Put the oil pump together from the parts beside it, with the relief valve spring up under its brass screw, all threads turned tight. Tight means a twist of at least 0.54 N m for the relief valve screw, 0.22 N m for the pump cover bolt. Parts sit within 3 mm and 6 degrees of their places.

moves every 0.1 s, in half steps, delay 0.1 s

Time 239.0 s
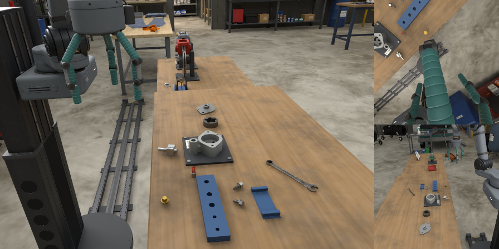C527 R457556396500600501511501401128e423471443

hold
B500496500
B500485500
B500471499
B500457499
B500447499
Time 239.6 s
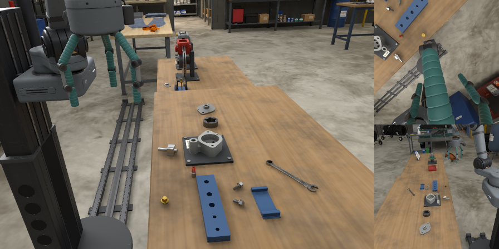C527 R458555389500600500511500401128e424471437

B499441499
B499440499
B500442499
B501447499
B500457499
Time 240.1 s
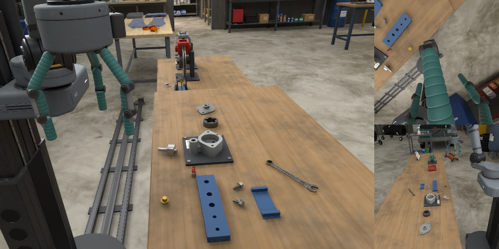C527 R461556356500600501511501401128e427471406

B499469499
B500484499
hold
hold
hold
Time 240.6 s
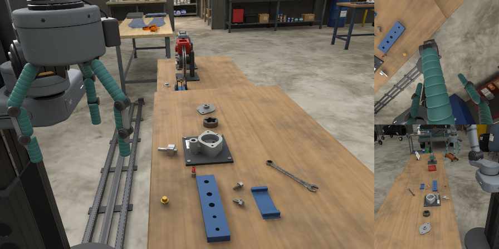C527 R462556345500600501511501401128e429471391

hold
hold
hold
hold
hold
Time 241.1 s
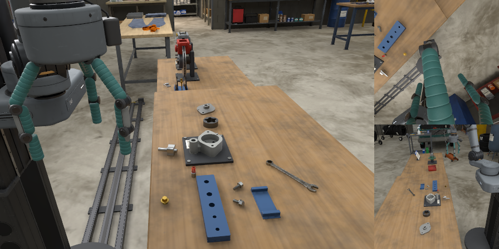C527 R462556345500600501511501401128e428471392

hold
hold
R500508500e500506500
R500518500e500520500
R500532500e500534500
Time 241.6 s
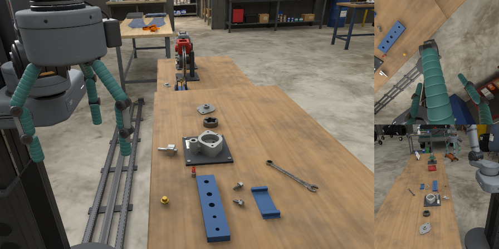C527 R462557345500600500511501401128e429471392

R500542500e500542500
R500552500e501544498
R500554500e501544498
R500548500e500542500
R500542500e500540500
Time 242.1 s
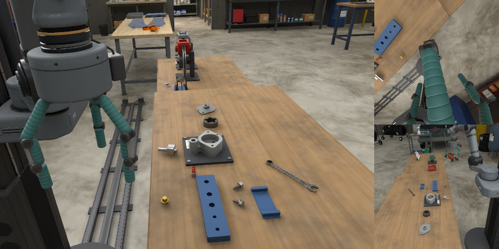C527 R462570345500600501511501401128e429482392

R499536502e499540502
R499540502e500542500
R500542500e500542500
R500540500e500542500
R500542500e500542500
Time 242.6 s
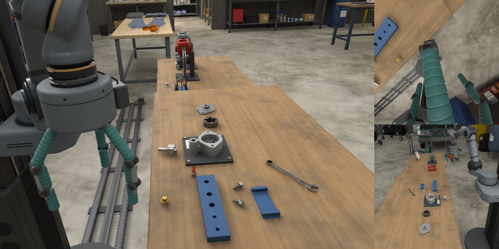C527 R462581345500600501511501401128e429493392

R500540500e500542500
R500542500e500542500
R500538500e500542500
R500528500e499540502
R500514500e499524502
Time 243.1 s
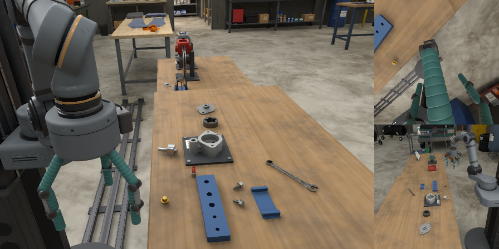C527 R462591345500600501511501401128e429505392

R500504500
hold
hold
hold
R501500503500500500460
R504502515500500500460
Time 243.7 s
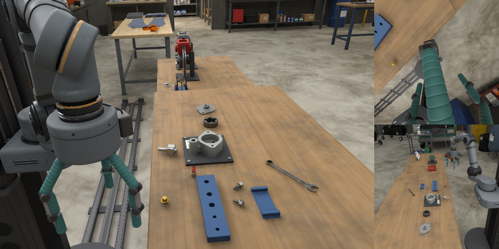C527 R462592345500600501511501401128e428508392

R512504532500498500460
R524508561500496500460
R532512586500494500460
R534512602500494500466
R535512605500494500500
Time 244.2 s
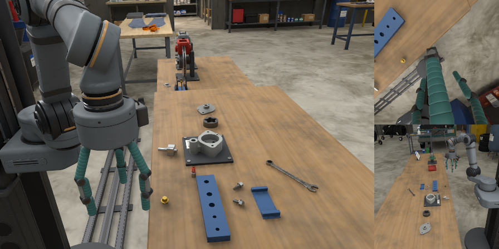C527 R468594360500600500514500401094e429506400

R537512606500492500500
R537514606502492501500
R537514606502494501500
R537512606503494499500
R537512606503492499500
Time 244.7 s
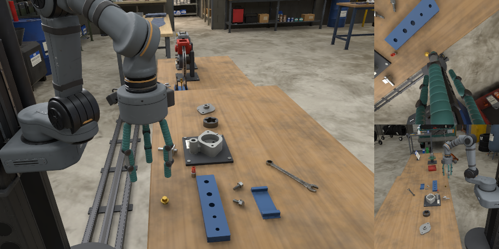C527 R478598388500600500520500402074e430504416

R537512606500492500500
R537514606500494500500
R537514606503494499500
R537512606503494499500
R537512606501492498500
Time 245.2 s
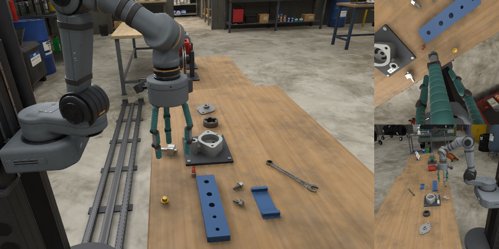C527 R488601417500600500526500403074e435504428

R537512606501492498500
R537514606502494501500
R538512604502494501500
R537512606501492498500
R537512606501492498500
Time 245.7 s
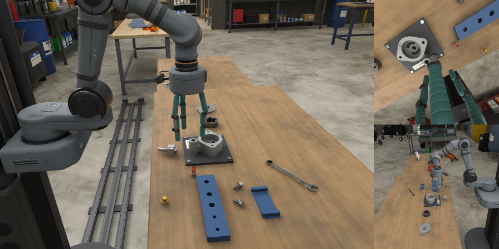C527 R499605445499600500532500405074e445506441

R537512606501494498500
R538514604503494499500
R538514604503492499500
R537512606501492498500
R537512606501492498500
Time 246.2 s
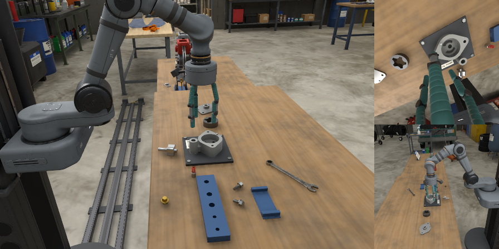C527 R509608474499600500538500408074e457510456

R537512606501494498500
R537512601503494499500
R531518583503494497500
R524522561502496496500
R514522532
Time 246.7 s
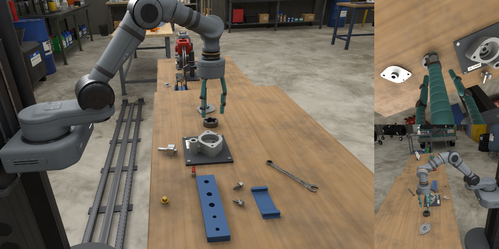C527 R518613499499600500543500410074e467520473

R507520510
R503512499
hold
R499500497
hold
